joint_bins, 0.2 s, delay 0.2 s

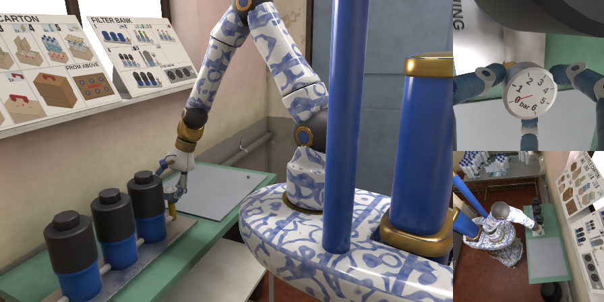R joints 8 27 19 128 31 9 -8, 475 121 101, 26 27 -93, 94 -27 19, 45, tips 0 -32 146, 26 16 146, -25 16 146. Torso joints 564. Base. Camera -276 679 541, 64 -70 -32, -75 -66 -5

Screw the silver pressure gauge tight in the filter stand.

109 127 111 128 133 129 139 55 128 128 128 128 128 128 128 128 128 128 128 128 128
